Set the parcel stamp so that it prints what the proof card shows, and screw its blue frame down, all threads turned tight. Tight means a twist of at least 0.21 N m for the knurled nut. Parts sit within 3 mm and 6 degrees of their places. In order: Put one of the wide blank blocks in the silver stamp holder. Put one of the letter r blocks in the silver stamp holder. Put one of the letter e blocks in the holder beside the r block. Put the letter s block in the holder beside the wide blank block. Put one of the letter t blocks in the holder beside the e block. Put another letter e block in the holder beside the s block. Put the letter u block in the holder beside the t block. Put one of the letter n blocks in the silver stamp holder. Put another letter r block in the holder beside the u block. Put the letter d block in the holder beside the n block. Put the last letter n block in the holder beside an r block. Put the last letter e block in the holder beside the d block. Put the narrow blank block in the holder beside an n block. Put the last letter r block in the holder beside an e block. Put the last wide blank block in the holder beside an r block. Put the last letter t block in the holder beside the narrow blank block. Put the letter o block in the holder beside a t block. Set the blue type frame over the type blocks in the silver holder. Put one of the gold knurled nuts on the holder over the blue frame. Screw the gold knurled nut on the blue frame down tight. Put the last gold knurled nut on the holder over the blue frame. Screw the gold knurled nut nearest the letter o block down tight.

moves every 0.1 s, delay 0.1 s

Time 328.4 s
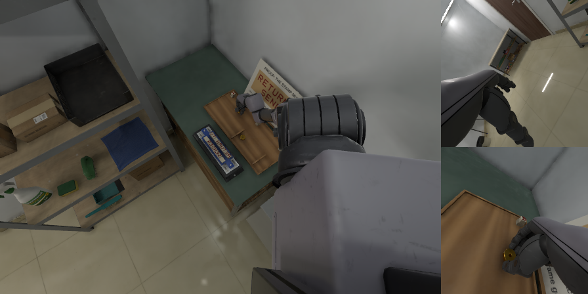C566 R529736415498600499472500596024t518522626i522562626m505559625r489540567l473537560e558634337 L465704169497594467596512526096t515512623i526395624m505394625r484394622l460398603e567641165 E417566

Rt497506499i500501500m500495500
R497501493m500495500
R497493492t497509499i500498500m500499500
R497483493t497514498i500495499m500498499r500500498l500500498
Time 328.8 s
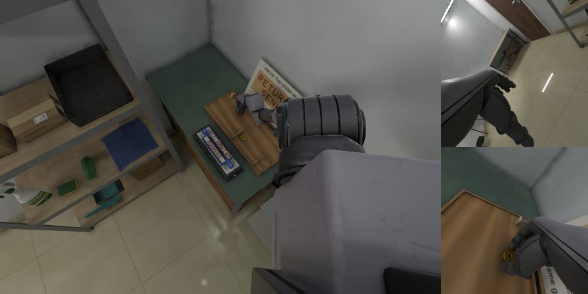C566 R529736415499600499472501596023t518522625i522563626m505555626r489540567l473537560e558634337 L465704169497594467596513526096t515512623i526395624m505394625r484394622l460398603e567641165 E417566

R496465501t500516496i499493498m500494496r500500497
R498454506t501516496i499493498m500491495l500500497
R499459501t502515496r500500497
R497471495499498500500i499492498r500500497l500500498
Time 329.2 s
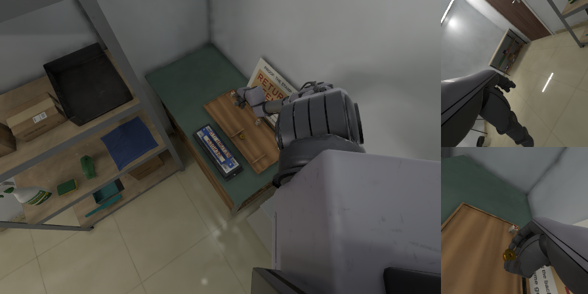C566 R528721415500600501473499596020t516524625i522562626m505557626r489540564l473537557e573622343 L465704169497594467596512526096t515512623i526395624m505394625r484394622l460398603e567641165 E417566

R487484489499493500500l500500498
R478494483500487500500t502515497r500500497l500500498
R468499475500482500500
R464500471500478500500r500501497l500501498
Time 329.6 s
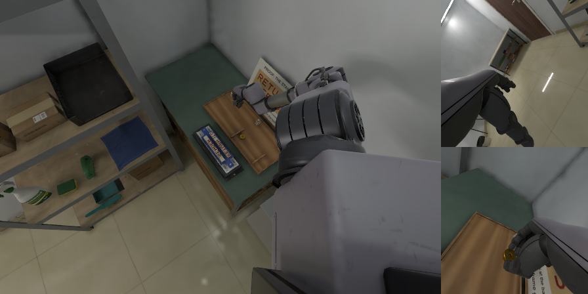C566 R519715407500600501456500590020t517524625i522561626m505556625r489540560l473537555e578613348 L465704168497594466596512526096t515512623i526395624m505394625r484394622l460398603e567641165 E417566

R469500473500477500500t501513497i499494498m500493497r500501497l500501498
R476500474499476500500t501515496i499493497l500501498
R483500475499476501500m500493496r500501498l500501498
R487500477500476501500t501514497m500493497
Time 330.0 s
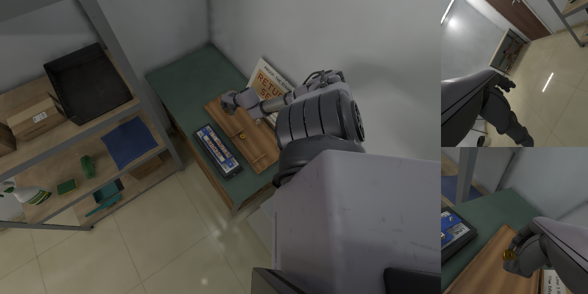C566 R508715396500600500428500569020t517524625i522561625m505556625r488541557l473539552e578614347 L465704169497594466596512526096t515512623i526395624m505394625r484394622l460398603e567641165 E417566

R492500478500477500500t501515497r500501499
R495499479499477500500t501513497i499494498m500494497r500501499l500501499
R498499481499478500500t501511498i499495499
R499500483500479500500
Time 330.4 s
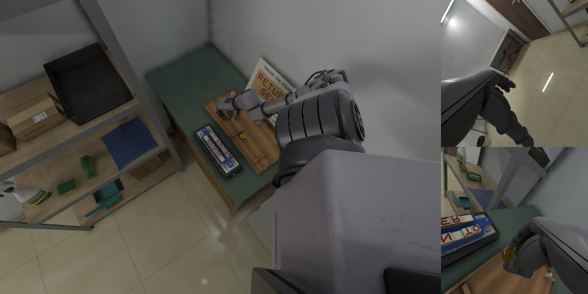C566 R505715387500600500409500541020t518524625i522561625m505556625r488543556l472540551e579613347 L465704169497594466596512526096t515512623i526395624m505394625r484394622l460398603e567641165 E417566

R500500483500480500500m500495498
R502500484500480500500t501512497
R503500485500481499500t501514497i499494498m500494497
R502500487500484499500t501515497i499493498
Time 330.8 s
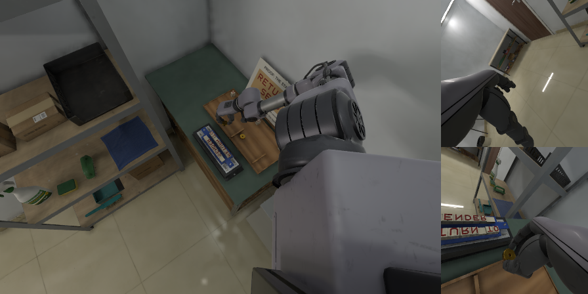C566 R506715381499600500401499516020t518524625i522562626m505556625r488543555l472540551e579609350 L465704169497594466596512526096t515512623i526395624m505394625r484394622l460398603e567641165 E417566

R502500489500487499500i499492497m500493496
R502500490500488500500
R503500489499487499500m500493497
R502500486499484499500t501516496
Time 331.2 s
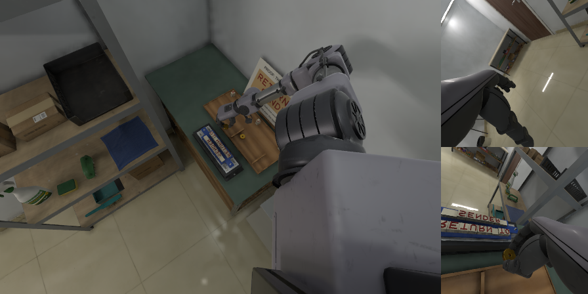C566 R507715375500600501400500494020t518524625i522561625m505555625r488543555l472540551e573601358 L465704169497594466596512526096t515512623i526395624m505394625r484394622l460398603e567641165 E417566

R501499485499482500500
R501499484499480500500
R502499483499478500500
R503500481500477500500t501514497i499493498m500494497
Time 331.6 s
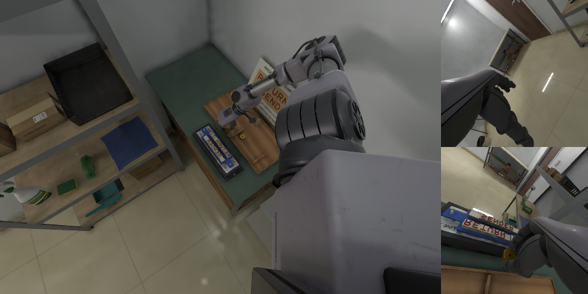C566 R507715369499600500405500469020t518524625i522561625m505556625r488543555l472540551e570599361 L465704169497594466596512526096t515512623i526395624m505394625r484394622l460398603e567641165 E417566

R503500481500477500500t501515497
R503500480499476500500t501512497i499494498m500495497
R503500481499476500500t501511498m500495498
R503500481500477499500
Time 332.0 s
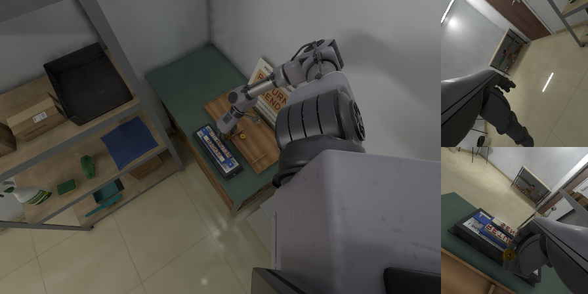C566 R509715360499600499422499438020t519524625i522562625m505556625r488543555l472540551e569601360 L465704169497594466596512526096t515512623i526395624m505394625r484394622l460398603e567641165 E417566

R503500480500477499500
R503500480500477500500
R502500481500477500500
R502500481500476500500
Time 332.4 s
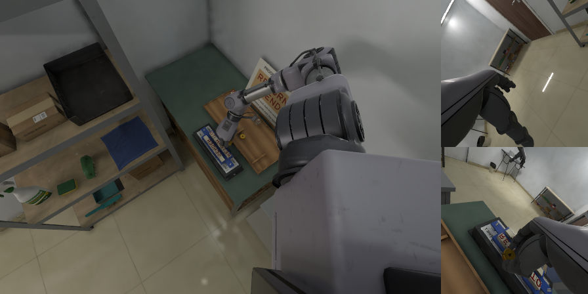C566 R510715352499600500448499415020t519524625i522561625m505555625r488543555l472540551e570605358 L465704169497594466596512526096t515512623i526395624m505394625r484394622l460398603e567641165 E417566

R502500481500476500500
R503500480500477500500t500512497
R503500480500478499500t500514497
R503499480500477499500t500512498i499495499
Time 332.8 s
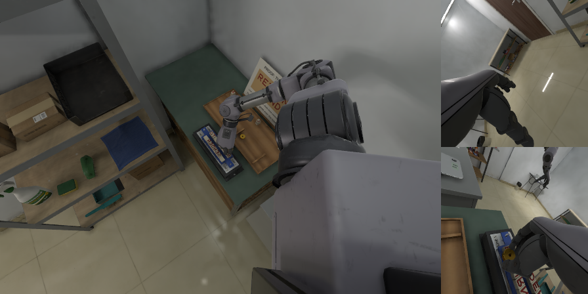C566 R512715342500600500485500401020t519524625i522562625m505556625r488543555l472540551e570613352 L466704169497594466596512526096t515512623i526395624m505394625r484394622l460398603e567641165 E417566

R502500481500477500500t500513497i499494498m500495497
R502500481500476500500t500512497
R503500480500476499500
R502500481500478499500
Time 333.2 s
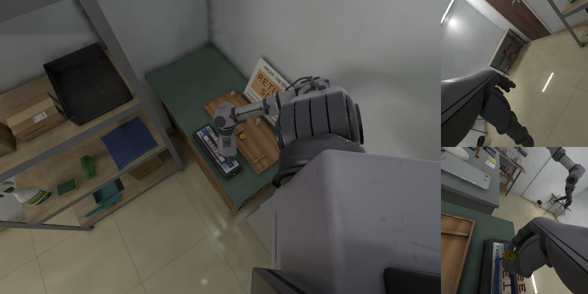C566 R513715335500600500517500401020t518524625i522562625m505556625r488543555l472540551e570620347 L465704169497594466596512526096t515512623i526395624m505394625r484394622l460398603e567641165 E417566

R502502483500480500500t500514497
R502505488500486500500t500516496i499493498m500494497
R501509493500493500500
R500507498500497499500t501513498i499494499m500495498
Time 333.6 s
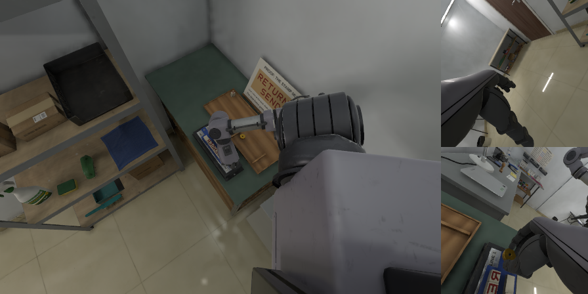C566 R514717328500600499541500409020t518524625i522562625m505556625r488543555l472540551e569631335 L465704169497594466596513526096t515512623i526395624m505394625r484394622l460398603e567641165 E417566

R500503500t501511498
hold
hold
hold
hold
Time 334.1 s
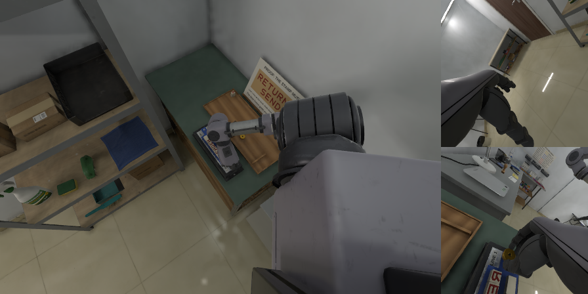C566 R514718328501600499542499409020t518524625i522562626m505556625r488543555l472540551e568632334 L465704169497594466596512526096t515512623i526395624m505394625r484394622l460398603e567641165 E417566

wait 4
R498501498499500496500
R495502497499500491500
R494503497499500492500
R497505498500500495500t500513497
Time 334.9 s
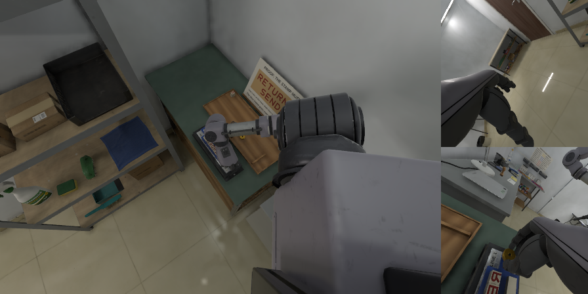C566 R513719328507600499542496409020t518524625i522562626m505556625r488543555l472540551e565635331 L465704169497594466596512526096t515512623i526395624m505394625r484394622l460398603e567641165 E417566

R500506499t500511498m500495498
R500506499500500499500
hold
R500501500
